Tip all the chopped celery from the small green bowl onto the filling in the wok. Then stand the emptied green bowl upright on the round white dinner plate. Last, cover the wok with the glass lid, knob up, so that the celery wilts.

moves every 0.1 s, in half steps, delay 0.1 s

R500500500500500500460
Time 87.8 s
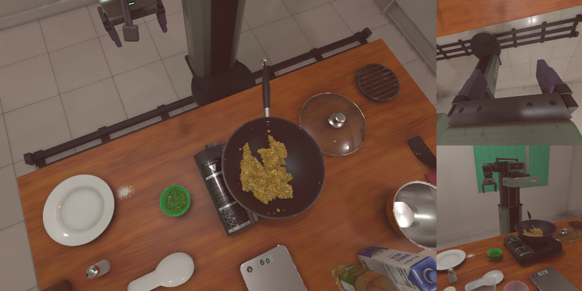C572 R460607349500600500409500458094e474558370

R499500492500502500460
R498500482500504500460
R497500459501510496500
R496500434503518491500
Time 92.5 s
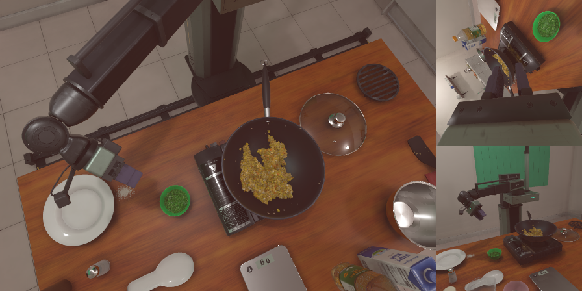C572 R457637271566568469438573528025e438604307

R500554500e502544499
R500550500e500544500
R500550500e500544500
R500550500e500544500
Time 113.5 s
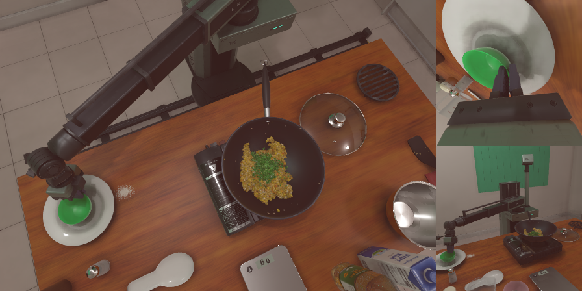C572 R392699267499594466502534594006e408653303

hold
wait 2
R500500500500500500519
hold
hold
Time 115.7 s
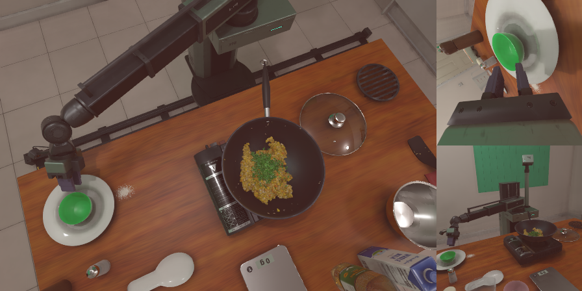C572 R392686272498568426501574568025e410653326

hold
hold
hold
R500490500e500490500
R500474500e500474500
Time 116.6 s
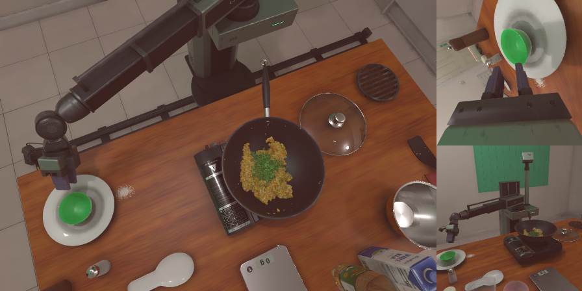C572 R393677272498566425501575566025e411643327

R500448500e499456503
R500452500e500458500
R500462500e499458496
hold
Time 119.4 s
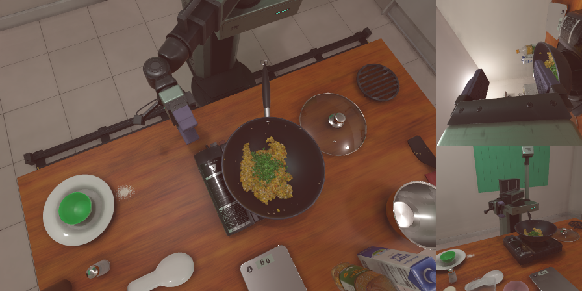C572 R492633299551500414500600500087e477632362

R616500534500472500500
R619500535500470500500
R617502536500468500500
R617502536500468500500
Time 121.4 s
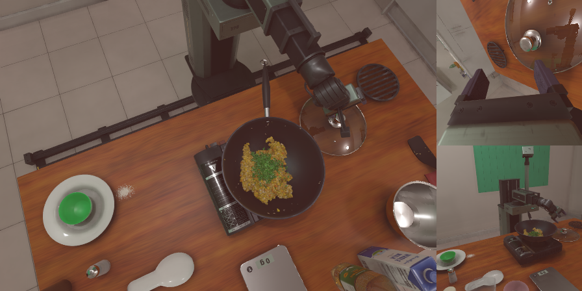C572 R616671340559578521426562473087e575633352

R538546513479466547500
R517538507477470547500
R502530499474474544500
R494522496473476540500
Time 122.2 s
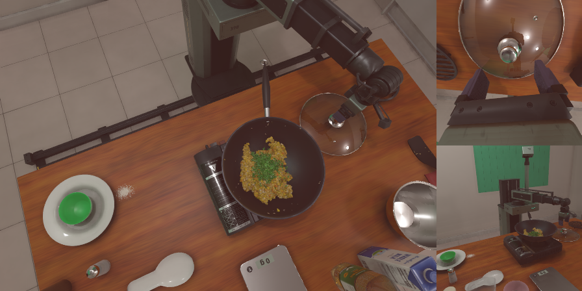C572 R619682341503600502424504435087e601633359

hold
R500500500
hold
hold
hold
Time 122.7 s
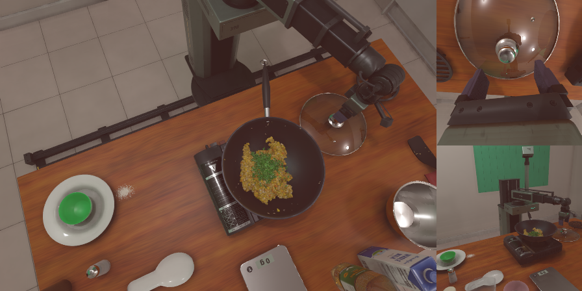C572 R619681341501600500425500434087e602633360

R500504500
R500518500e503518501
R500534500e503534501
R500548500e503542501
R500554500e502544499
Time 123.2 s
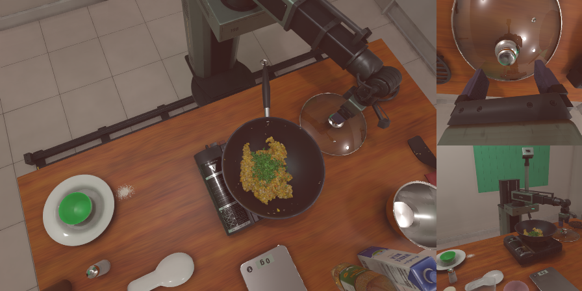C572 R619686341501600500425500434087e602639360

R500556500e502544499
R500554500e502544499
R500544500e502544499
R500528500e502528499
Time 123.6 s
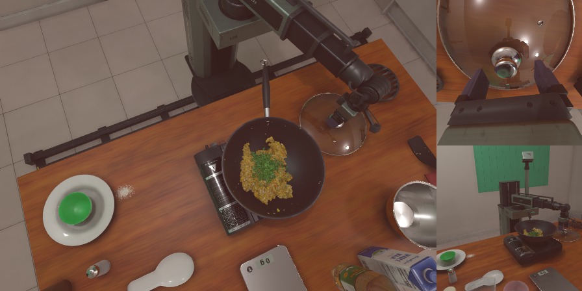C572 R619695341501600500425500434087e602647360

hold
hold
hold
hold
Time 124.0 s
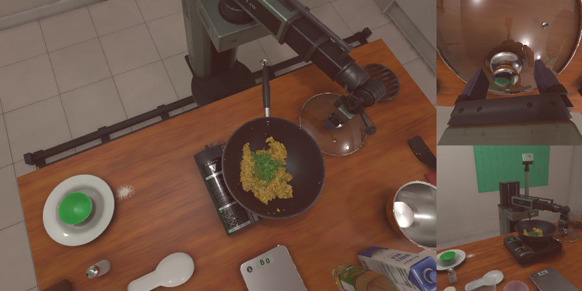C572 R619699341501600500425500434087e602650360

R504500499
R508500499
R508500499
R506500498
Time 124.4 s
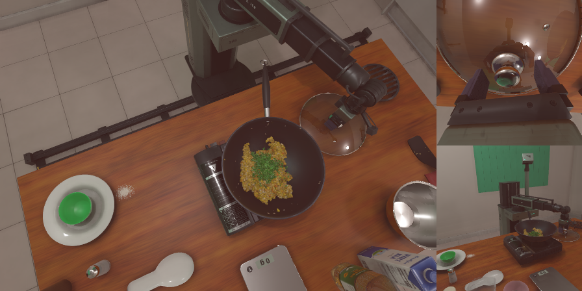C572 R620699341501600500425500434087e603650359

R504500499
R502500499501500502460
R500500500501500502460
R500500500500500500460
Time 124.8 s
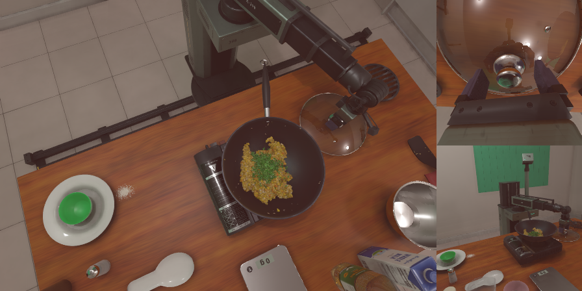C572 R621699340500600500425500434087e604650359

R500500500500500500460
R500500500500500500460
R500500500500500500460
R500500500500500500460
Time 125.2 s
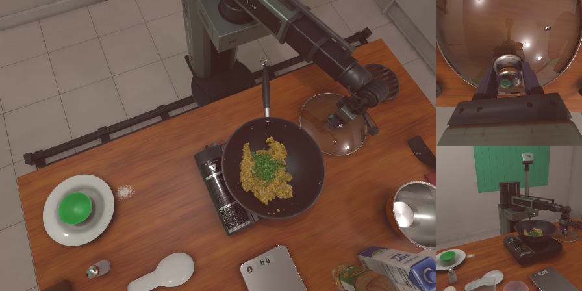C572 R621699341500600500425500434042e604650359

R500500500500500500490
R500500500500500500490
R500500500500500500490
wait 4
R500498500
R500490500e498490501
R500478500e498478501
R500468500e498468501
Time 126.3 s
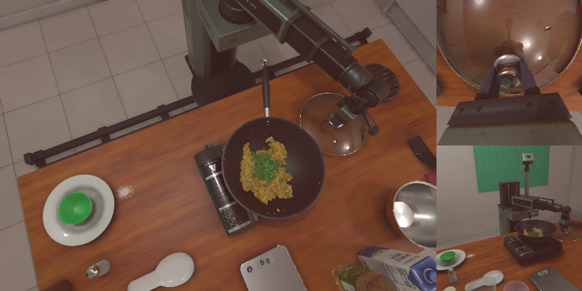C572 R621698341500600500425500434040e604649359

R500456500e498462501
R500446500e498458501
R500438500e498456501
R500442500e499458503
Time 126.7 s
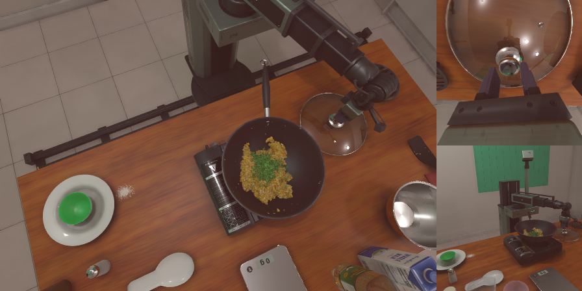C572 R621690340500600500425500434041e604641359

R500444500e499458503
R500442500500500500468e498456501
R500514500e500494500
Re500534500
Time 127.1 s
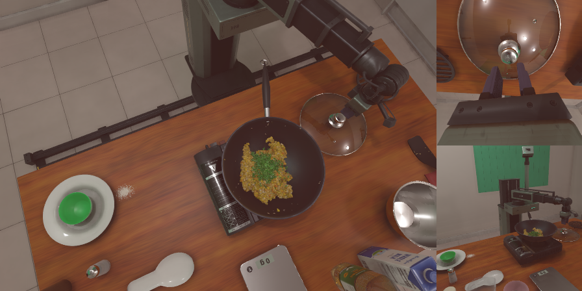C572 R621679341500600500425500434030e604631359

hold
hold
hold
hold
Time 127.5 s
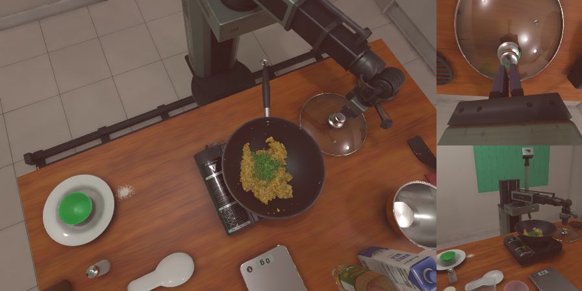C572 R621684341500600500425500434000e605635359

R500500500500500500540
R500500500500500500540
R500500500500500500540
R500500500500500500540
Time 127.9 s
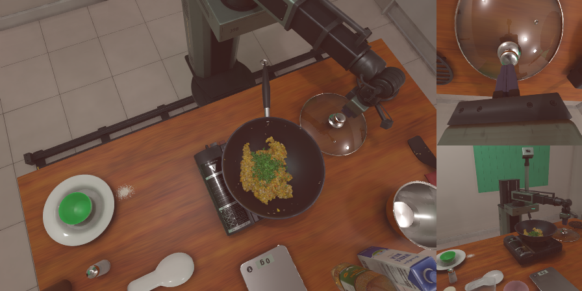C572 R621684340500600500425500434006e605635359

R500500500500500500540
R500500500500500500540
R500500500500500500537
hold
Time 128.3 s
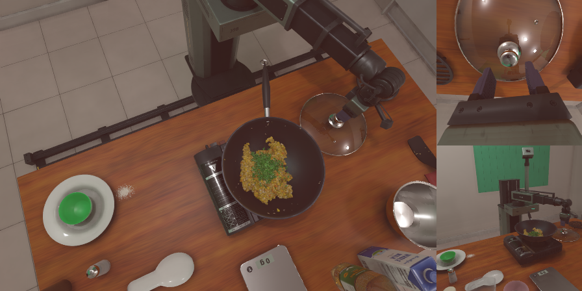C572 R621684340500600500425500434071e604635359

hold
hold
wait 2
R500504500
R500514500e500514500
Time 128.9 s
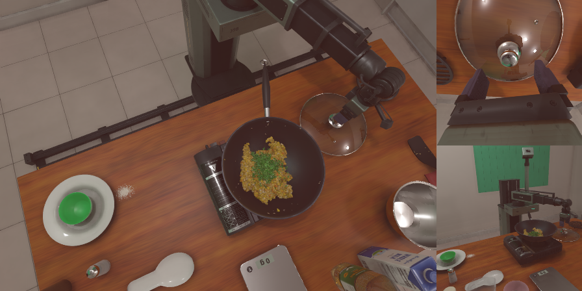C572 R621684340500600500425500434087e604635359

R500530500e500530500
R500546500e500540500
R500554500e500544500
R500552500e500544500
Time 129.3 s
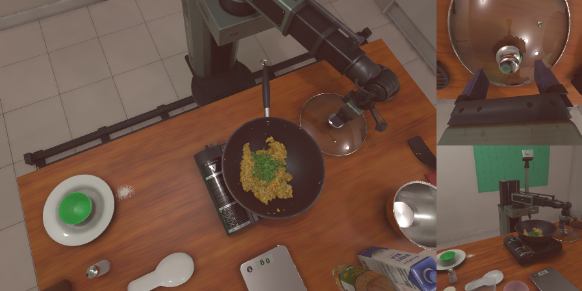C572 R621691341500600500425500434087e604641359

R500546500e500544500
R500532500e500532500
hold
R500498500
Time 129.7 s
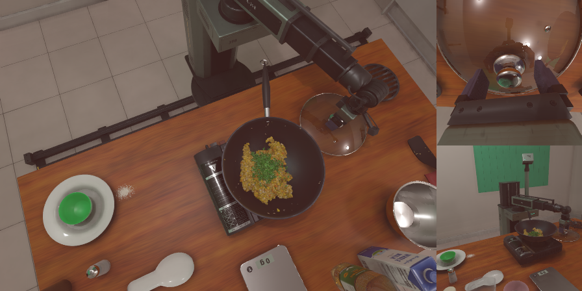C572 R621699340500600500425500434087e604650359

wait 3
R500500500500500500460
R500500500500500500460
R500500500500500500460
hold
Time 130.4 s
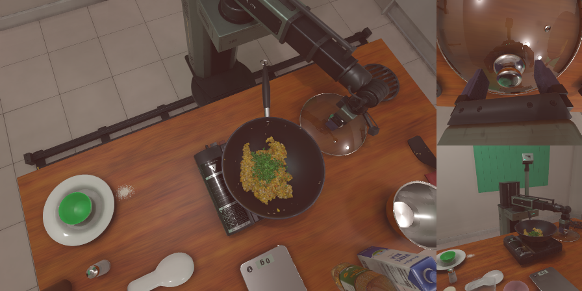C572 R621699340500600500425500434081e605650359

R500500500500500500460
R500500500500500500460
R500500500500500500460
R500500500500500500460
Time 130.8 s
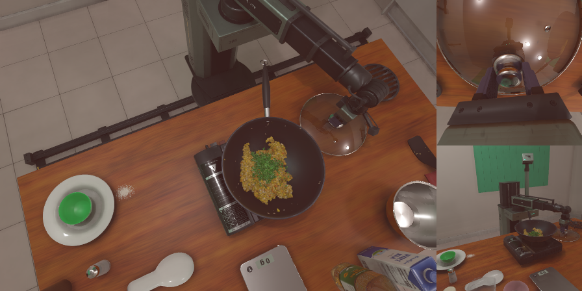C572 R621699340500600500425500434047e605650359

R500500500500500500460
R500500500500500500490
R500500500500500500490
R500500500500500500490
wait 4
R500498500
R500492500e500492500
R500480500e500480500
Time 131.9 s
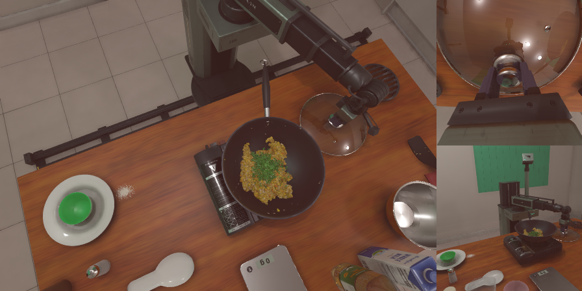C572 R621699340500600500425500434040e605650359

R500468500e500470500
R500456500e500460500
R498448501e500456500
R498440501e500456500
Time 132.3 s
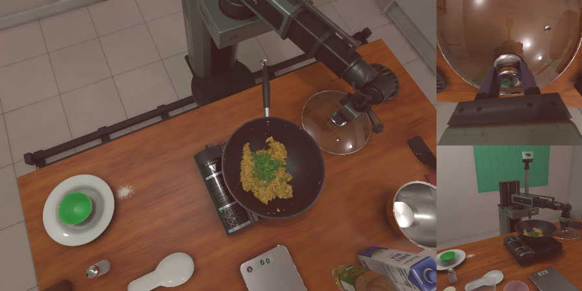C572 R621692340500600500425500434040e605644359

R500440500e500456500
R500440500e500456500
R500438500e500458500
R500438500e500456500
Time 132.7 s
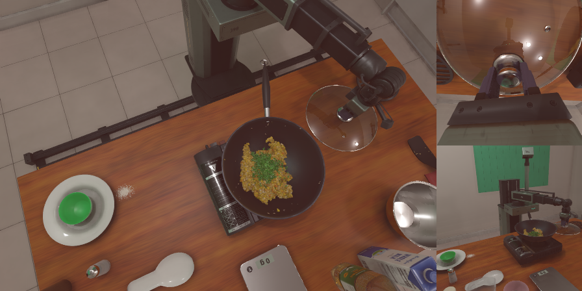C572 R621682340500600500425500434040e604633359

R500440500e500458500
R501440502e500456500
R501438502e500456500
R500440500e500456500
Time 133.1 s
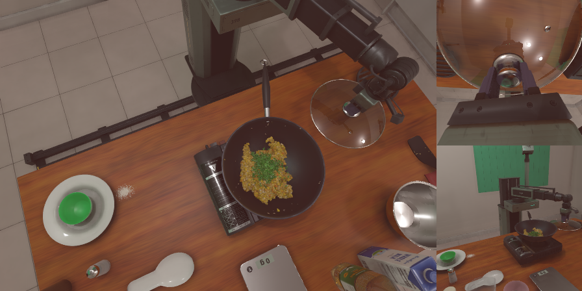C572 R621672340500600500425500434040e605623359

R500442500e500456500
R498440501e500456500
R498438501e500456500
R500440500e500456500
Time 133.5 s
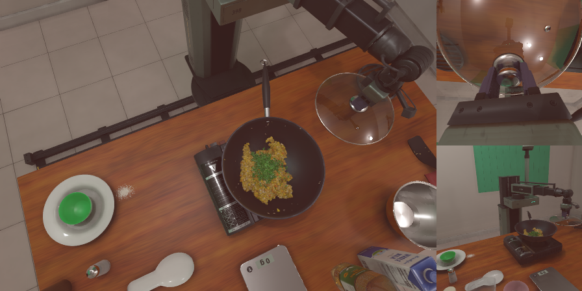C572 R621662341500600500425500434040e605613359

R500440500e500456500
R500440500e500456500
R500446500e500456500
R500456500e500458500
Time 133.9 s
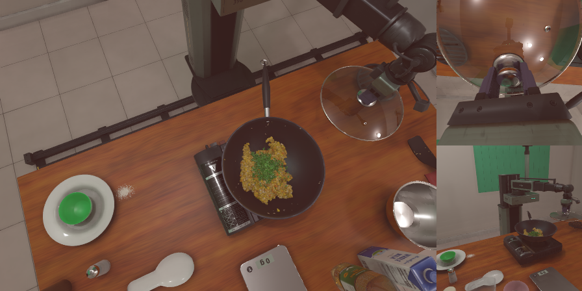C572 R621652340500600500425500434040e605603359

R500470500e500472500
R500488500
hold
hold
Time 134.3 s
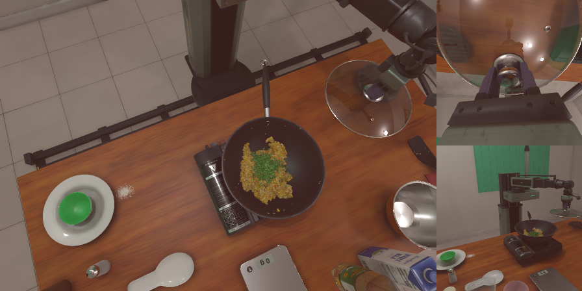C572 R621646340500600500425500434040e605597359

hold
R490498495
R479498486
R460500473
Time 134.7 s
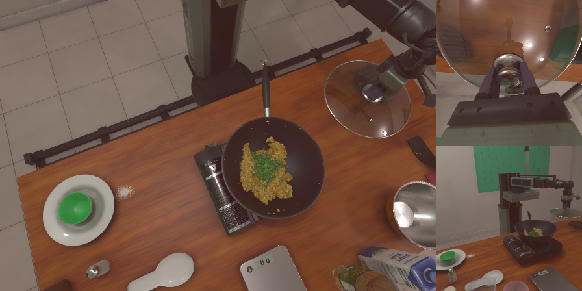C572 R619646339500600500425500434040e603597358

R443500462
R428500452500502500500
R419500444
R416500441498502501500
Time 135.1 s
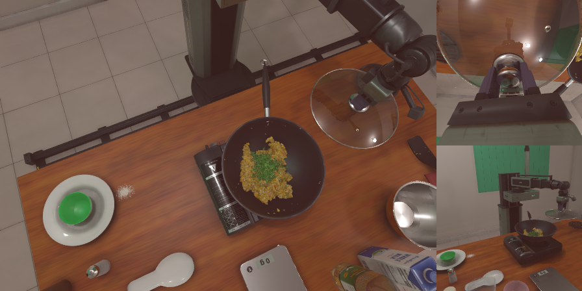C572 R606646330500600501425501434040e594597352

R413500440
R413498440
R413500440500502500500
R413500440
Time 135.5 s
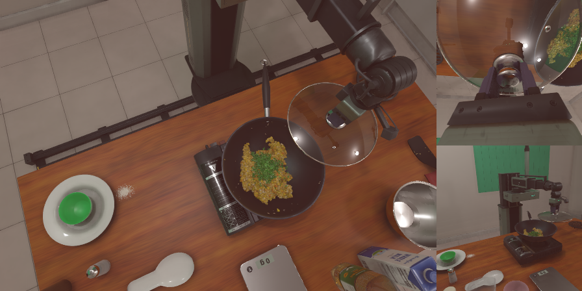C572 R585646315501600500424501435040e575597338

R414500442
R413498440
R413498440
R413500440
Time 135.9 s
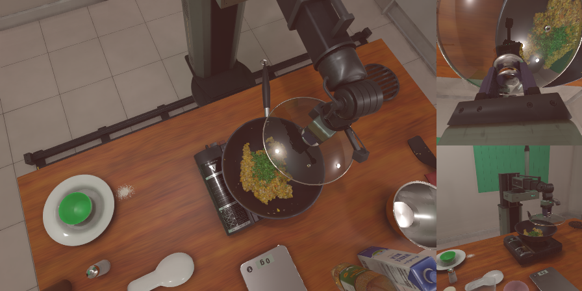C572 R566646302501600500424501435040e559597326

R416500441499500503500
R426500448499498503500
R438500457
R457500470
